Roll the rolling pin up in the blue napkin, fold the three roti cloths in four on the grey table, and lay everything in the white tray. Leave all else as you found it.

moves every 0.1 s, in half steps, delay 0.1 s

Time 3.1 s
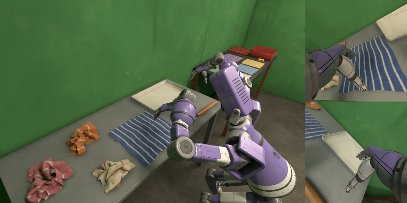C534 R598661568500600500409500542096t515488623i521606624m504606625r487607622e679658553 L529674461500600500591500458096t515512623i521394624m504394625r487393622e537648379

hold
R500496500 L500494500e498502502
R502484500e504480496 L502482500e494508512
R502468498e508462494 L502468500e491508518
R502452498e510444492 L502456498e493498520
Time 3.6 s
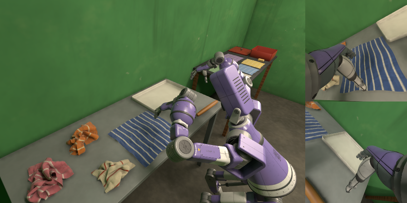C534 R598659568500600500409500542096t515488623i521606624m504606625r487607622e679657553 L529671461500600500591500458096t515512623i521394624m504394625r487393622e537649380

R500442500e510430488 L500442500500500502500e497484520
R500450500e510438490 L500450500e499482516
R500452500500500502500e508442490 L500452500e501478514
R500462500e508454494 L500462500e502480508
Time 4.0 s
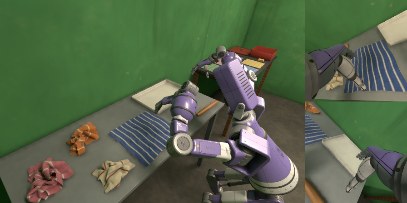C534 R598648567500600500409500542096t515488623i521606624m504606625r487607622e681644551 L530661461499600500591501458096t515512623i521394624m504394625r487393622e536647384

R500460500e506450494 L500462500e502478510
R500458500e506446494 L500458500e502476510
R500452502e506440492 L500454502e502474512
R500452500e506440492 L498454500e501476514
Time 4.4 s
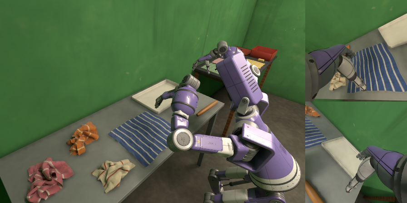C534 R598640568499600500409499542096t515488623i521606624m504606625r487607622e682633549 L530652461499600500591501458096t515512623i521394624m504394625r487393622e536642386

R498456500e506442492 L498456500e503478514
R498468500500500498500e504452496 L498468500e502484512
R498482502e504466498 L498482502500500498500e502494510
Le500504506
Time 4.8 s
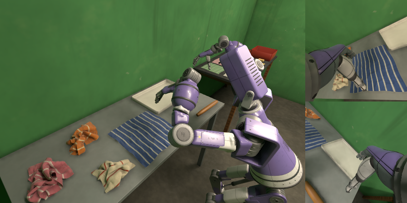C534 R598631568500600500409500542096t515488623i521606624m504606625r487607622e684622548 L529644461499600500591501458096t515512623i521394624m504394625r487393622e537638389

hold
hold
hold
hold
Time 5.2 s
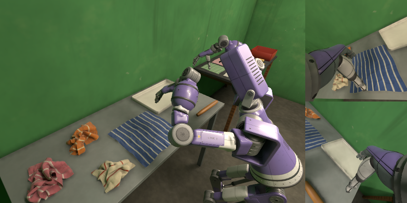C534 R598631568500600500409500542096t515488623i521606624m504606625r487607622e684620548 L529644461500600500591500458096t515512623i521394624m504394625r487393622e537638390

B500501500
B500504498
B501508495
L500500498 B501513492
B502517490
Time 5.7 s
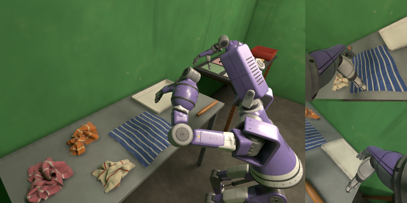C534 R598632567500600500410500543096t515488623i521606624m504606625r487607622e684620546 L529644460500600500590500457096t515512623i521394624m504394625r487393622e536638389

B502522487
B502526485
B502530482
B503532481
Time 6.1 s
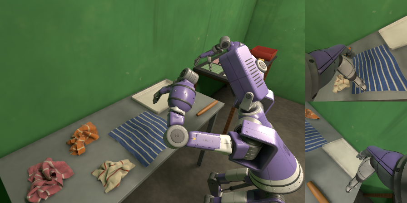C534 R599632562500600500411500546096t515488623i521606624m504606625r487607622e684620538 L526644458500600500589500454096t515512623i521394624m504394625r487393622e530638386

B504535479
B504537478
B504538477
B504539477
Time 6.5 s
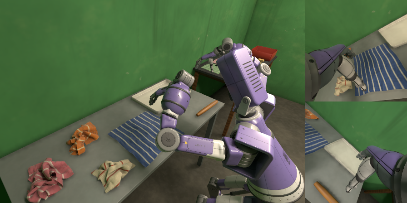C534 R599631552500600500414500551096t515488623i521606624m504606625r487607622e683620524 L520644453500600500586500449096t515512623i521394624m504394625r487393622e521638381

B504540477
B504540476
B504540476
B503538477
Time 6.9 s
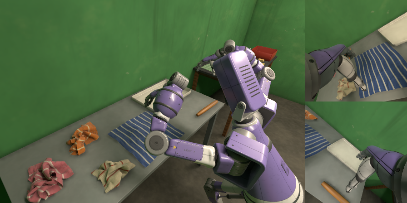C534 R599631542500600500418500557096t515488623i521606624m504606625r487607622e681620508 L514644447500600500582500443096t515512623i521394624m504394625r487393622e510638376

B503537478
B503534480
B503531482
B503527484
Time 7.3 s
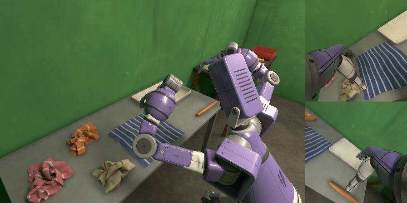C534 R599631531500600500421500562096t515488623i521606624m504606625r487607622e678620493 L507644443500600500579500438096t515512623i521394624m504394625r487393622e499638372

B502524486
B502520488
B501515491
B501511493
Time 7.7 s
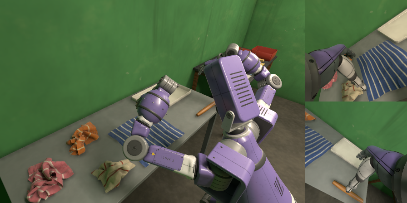C534 R598631525500600500424500565096t515488623i521606624m504606625r487607622e675620483 L503644440500600500576500435096t515512623i521394624m504394625r487393622e492638370

B500507496
hold
hold
hold
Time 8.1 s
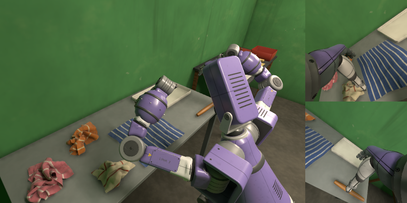C534 R597631523500600500425500566096t515488623i521606624m504606625r487607622e675620479 L502644439500600500575500434096t515512623i521394624m504394625r487393622e489638369

hold
R498500500
hold
hold
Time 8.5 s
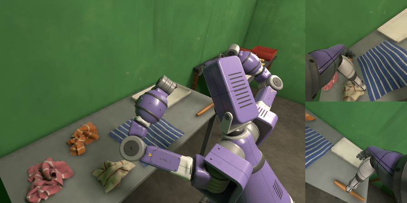C534 R598631523500600500425500566096t515488623i521606624m504606625r487607622e675620480 L502644439500600500575500434096t515512623i521394624m504394625r487393622e489638369

hold
R502500504500504500500 L494500496
R504500506500510500500 L488500490e495492478
R508500512500516500500 L479502481500498500500e492484460
R511500516500524500500 L469502475500496500500e492480452
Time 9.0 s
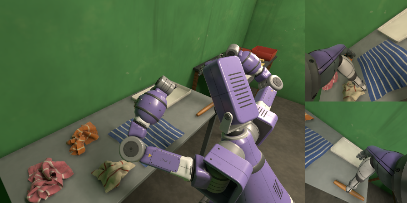C534 R598631524500600500427500568096t515488623i521606624m504606625r487607622e675620479 L501644439500600500575500434096t515512623i521394624m504394625r487393622e489638368

R515500521500530500500 L461502468500496500500e490484444
R515500525500532500500 L459502464500496500500e494484442
R515500525500534500500 L457502462500496500500e496484440
R515498525500534500500 L457502464500496500500e498484438
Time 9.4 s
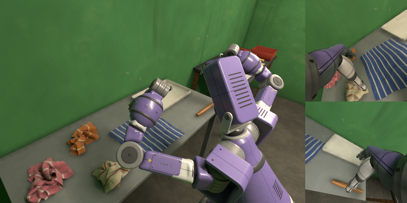C534 R600632528500600500441500581096t515488623i521606624m504606625r487607622e674618479 L494644432500600500577500436096t515512623i521394624m504394625r487393622e487634357

R515500525500534498500 L455504464500496500500e500488440
R517500527502534498500 L455504462500496500500e502496452
R515500525502534500500 L455502462500494500500e502504456
R515500525500534500500 L457502464
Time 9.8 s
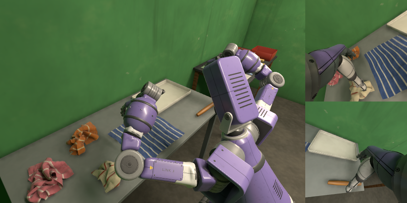C534 R604631533500600500462500593096t515488623i521606624m504606625r487607622e673614478 L485645425500600500579500438096t515512623i521394624m504394625r487393622e488632345

R515500525500534500500 L457502464500496500500
R515498525500534500500 L457504464500496500500
R515500525500534500500 L457504464500496500500
R515500525500534500500 L457502464500496500500
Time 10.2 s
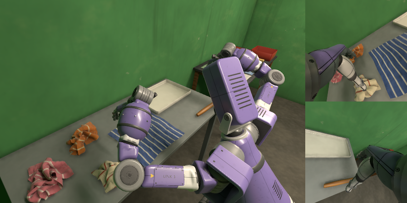C534 R607631538500600500486500599096t515488623i521606624m504606625r487607622e671610477 L476645417500600500581500441096t515512623i521394624m504394625r487393622e488634337

R517502527500534498500 L455502464500494500500
R515500525500534498500 L457504464
R515500525502534500500 L457504464500496500500
R515500525502534500500 L455502462500496500500
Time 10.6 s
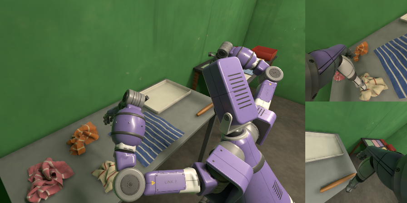C534 R610631542500600499507501600096t515488623i521606624m504606625r487607622e666605477 L469646411500600500582500443096t515512623i521394624m504394625r487393622e489636331

R517500525500534500500 L457502464500496502500e507502472
R515500527500534500500 L457504464500496502500e507502474
R515500527500534500500 L457504464500494500500e507500478
R515502525500534500500 L455504464e507500480
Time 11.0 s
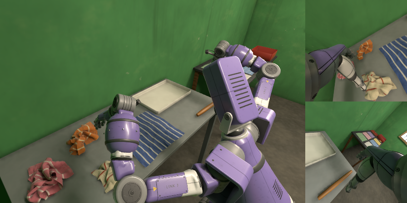C534 R613631548500600500533500594096t515488623i521606624m504606625r487607622e661601477 L459646403500600500584500445096t515512623i521394624m504394625r487393622e490637325

R515500523500532500500 L459502466500496500500
R513500519500526498500 L465502471
R509500514502520498500 L475502479500496502500
R506500510502512500500 L484500487
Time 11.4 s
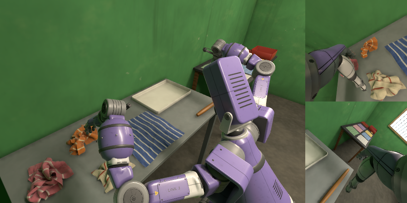C534 R616631553500600499554501584096t515488623i521606624m504606625r487607622e655598479 L451647395500600500585500448096t515512623i521394624m504394625r487393622e492637321

R504500506500508500500 L492500494
hold
R500500500500500500500
hold
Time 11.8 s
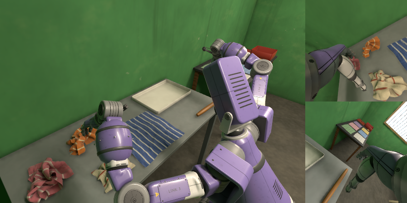C534 R617631554500600500559500581096t515488623i521606624m504606625r487607622e652598479 L448647394500600500586500449096t515512623i521394624m504394625r487393622e492638321

hold
R502504500500498500500
R504512502496492500500
R510524502492484500500
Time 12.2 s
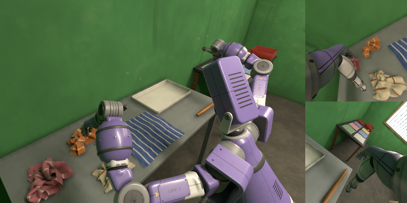C534 R617632554500600500558500581096t515488623i521606624m504606625r487607622e653598479 L448647394500600500586500449096t515512623i521394624m504394625r487393622e492638321

R516538503488476502500e529536515
R520552503484470501500e539552518
R520564503484462501500e545564518
R520572503484454503500e549576516
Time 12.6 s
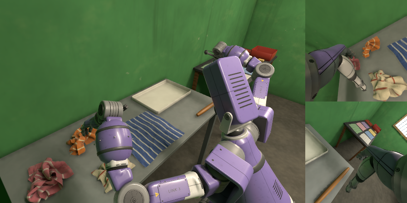C534 R620639554500600492545507589096t515488623i521606624m504606625r487607622e658605481 L449647394500600500586500449096t515512623i521394624m504394625r487393622e492638321

R520578499484450505500e551590514
R520586497486444505500e550602512
R514588497492442508500e544608508 L500500500
R508590494496440508500e540616500
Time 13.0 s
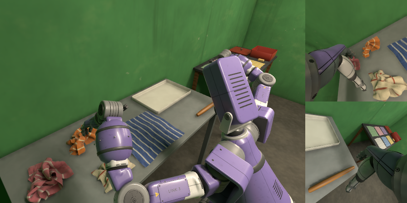C534 R624655554502598481511518598096t515488623i521606624m504606625r487607622e668622485 L449647394500600500586500449096t515512623i521394624m504394625r487393622e492638321

R504590492500440508500e530620497
R500586490504442508500e520624491
R496580490508446510500e511618486
R496578490510450508500e503612482
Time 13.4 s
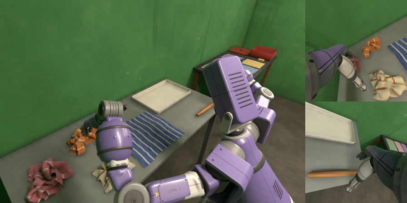C534 R625672553504598483470518594096t515488623i521606624m504606625r487607622e675646484 L448647394500600500586500449096t515512623i521394624m504394625r487393622e492637320

R492566492514456509500e497598480
R490558492514462507500e491590478
R490550492514470507500e489576480
R490540494512476504500e487562481
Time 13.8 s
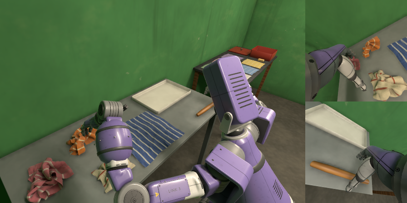C534 R623687551502600492441508580096t515488623i521606624m504606625r487607622e674667480 L448647394500600500586500449096t515512623i521394624m504394625r487393622e492638321

R492530494510482502500e489546486
R494518496506488502500e492530490
R498508498
R500504500500498500500
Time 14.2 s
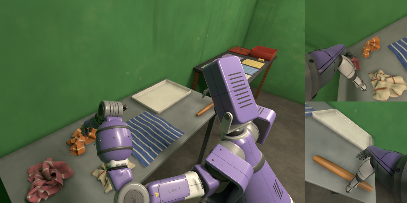C534 R622693550500600500430500571096t515488623i521606624m504606625r487607622e672678477 L448647394500600500586500449096t515512623i521394624m504394625r487393622e492638321

hold
hold
hold
R500504500t500501500i500499500m500499500r500499500
R500510500t500502501i500498501m500497500r500497500
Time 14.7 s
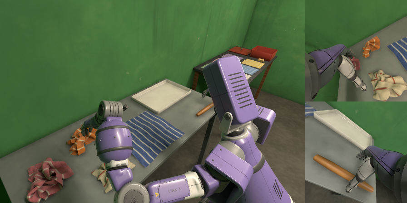C534 R622694550500600500429500571096t515488623i521606624m504606625r487607622e672678477 L448647394500600500586500449096t515512623i521394624m504394625r487393622e492638321

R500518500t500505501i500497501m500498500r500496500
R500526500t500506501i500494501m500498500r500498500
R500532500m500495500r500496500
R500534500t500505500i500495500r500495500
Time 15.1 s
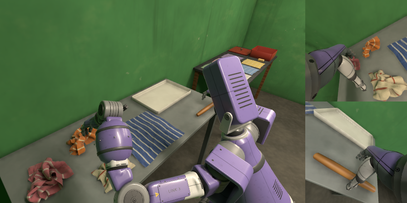C534 R622698550500600500429500571093t515494624i521600626m504604625r488603622e672679476 L448647394500600500586500449096t515512623i521394624m504394625r487393622e492638321

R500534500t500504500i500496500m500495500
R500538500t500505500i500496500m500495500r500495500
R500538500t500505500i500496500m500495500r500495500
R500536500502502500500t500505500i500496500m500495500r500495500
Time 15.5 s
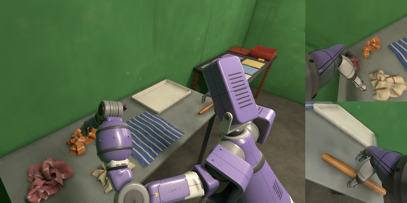C534 R622705550500600500429500571081t515499624i521594626m504597625r488597622e672683474 L448647394500600500586500449096t515512623i521394624m504394625r487393622e492638321

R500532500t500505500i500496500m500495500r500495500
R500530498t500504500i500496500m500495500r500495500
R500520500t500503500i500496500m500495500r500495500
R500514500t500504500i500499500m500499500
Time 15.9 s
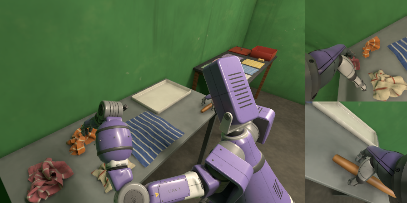C534 R622712550500600500430500571070t515505624i521589626m504591625r488590622e671686472 L448647394500600500586500449096t515512623i521394624m504394625r487393622e492638321

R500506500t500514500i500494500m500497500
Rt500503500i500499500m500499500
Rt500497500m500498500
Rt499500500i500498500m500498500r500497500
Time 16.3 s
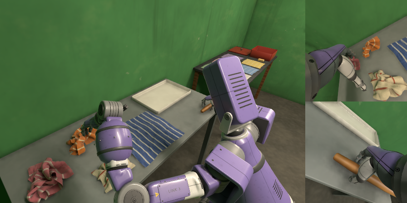C534 R622713550500600500430500571059t515513624i521586626m504588625r488588622e671687472 L448647394500600500586500449096t515512623i521394624m504394625r487393622e492638321

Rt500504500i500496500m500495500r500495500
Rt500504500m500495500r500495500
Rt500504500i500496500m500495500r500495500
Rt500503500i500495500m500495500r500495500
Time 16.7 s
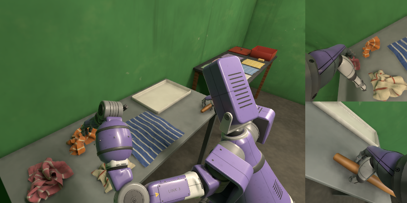C534 R622713550500600500430500571054t515513624i521583626m504583625r488583622e671687472 L448647394500600500586500449096t515512623i521394624m504394625r487393622e492638321

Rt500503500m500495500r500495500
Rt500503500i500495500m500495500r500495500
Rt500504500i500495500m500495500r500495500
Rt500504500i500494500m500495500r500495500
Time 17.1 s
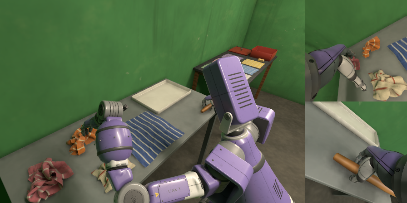C534 R622713550500600501430500571045t515517625i521577626m504577625r488577622e671687472 L448647394500600500586500449096t515512623i521394624m504394625r487393622e492638321

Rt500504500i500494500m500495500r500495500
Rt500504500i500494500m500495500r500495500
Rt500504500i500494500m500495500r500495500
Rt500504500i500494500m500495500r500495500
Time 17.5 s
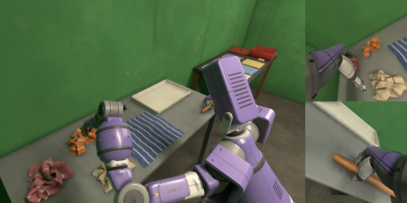C534 R622713550500600501430500571035t515521625i521571626m504572625r488571622e671687472 L448647394500600500586500449096t515512623i521394624m504394625r487393622e492638321

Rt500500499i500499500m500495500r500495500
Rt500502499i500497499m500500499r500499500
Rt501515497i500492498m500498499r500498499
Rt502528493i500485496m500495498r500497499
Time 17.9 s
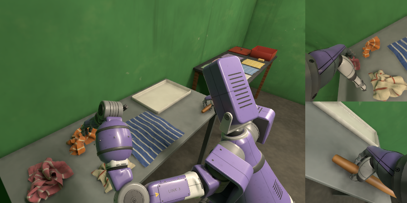C534 R622713550500600500430500571032t515521624i521567626m504568625r488568622e671687472 L448647394500600500586500449096t515512623i521394624m504394625r487393622e492638321

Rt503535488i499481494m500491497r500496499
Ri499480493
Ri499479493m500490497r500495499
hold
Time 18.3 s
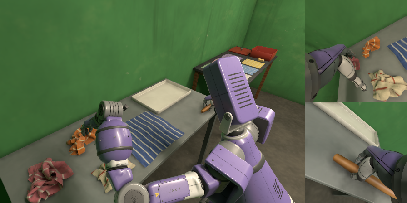C534 R622713550500600501430500571028t516524624i521567626m504568625r487568622e671687472 L448647394500600500586500449096t515512623i521394624m504394625r487393622e492638321

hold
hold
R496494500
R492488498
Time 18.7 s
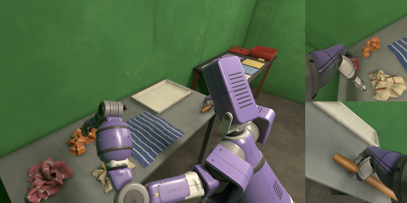C534 R622713550500600500430500571028t516524624i521567626m504567625r487567622e671687472 L448647394500600500586500449096t515512623i521394624m504394625r487393622e492638321

R484480491
R476476487
R469478483
R465484479
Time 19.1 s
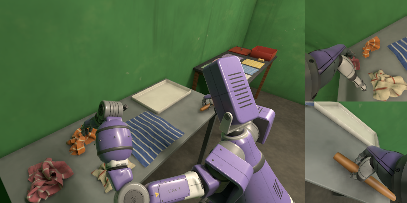C534 R618709548500600500430500571028t516524624i521567626m504567625r487567622e671686472 L448647394500600500586500449096t515512623i521394624m504394625r487393622e492638321

R463490475t501532489m501490496r501495498
R463492475500498500500
R461492474
R461492472
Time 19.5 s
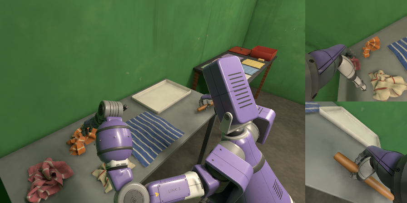C534 R610707543500600500429500571028t516524624i521567626m504567625r488567622e670686473 L448647394500600500586500449096t515512623i521394624m504394625r487393622e492638321

R459494470500498500500
R459496468
R457496466500498500500
R457494466500498500500t500533488r500496499
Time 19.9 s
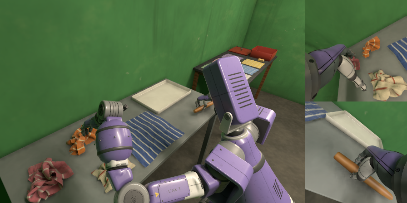C534 R602706537500600500429500570028t516524624i521567626m504567625r488567621e669687473 L448647394500600500586500449096t515512623i521394624m504394625r487393622e492638321

R455496464500496500500
R455498464
R457498464500496500500
R463498467e484506505
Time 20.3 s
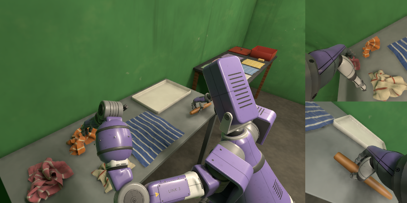C534 R593706530500600500427500569028t516524624i521567626m504567625r487567622e667688474 L448647394500600500586500449096t515512623i521394624m504394625r487393622e492638321

R471498475e486508503
R481498483500498500500e490506502
R490498492
hold
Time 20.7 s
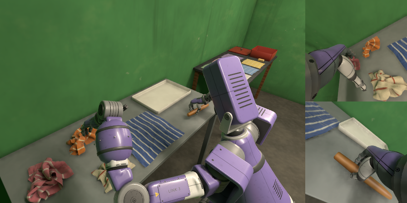C534 R588705525500600500426500568028t516524624i521567626m504567625r487567622e664689475 L448647394500600500586500449096t515512623i521394624m504394625r487393622e492638321

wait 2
R500502500
hold
R500506500
R500508500
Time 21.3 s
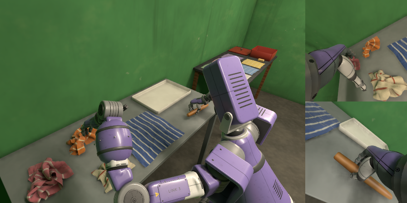C534 R588706525500600500426500567028t515524624i521567626m504567625r487567622e664689475 L448647394500600500586500449096t515512623i521394624m504394625r487393622e492638321

R500512500
R500510500
R502512500
R502512500
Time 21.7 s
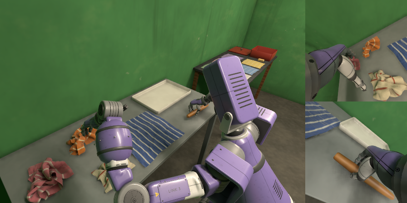C534 R587708525500600500426500567028t516524624i521567626m504567625r487567622e664690474 L448647394500600500586500449096t515512623i521394624m504394625r487393622e492638321

R500512500
R500510500
R500512500
R500512500
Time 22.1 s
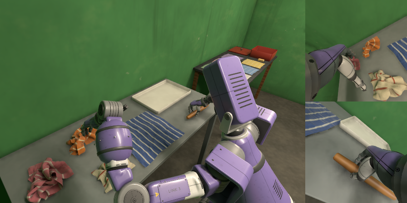C534 R588710525500600500426500567028t516524624i521567626m504567625r487567621e665691473 L448647394500600500586500449096t515512623i521394624m504394625r487393622e492638320

R500512498
R500510500
R500508500t499533488m500490496
hold
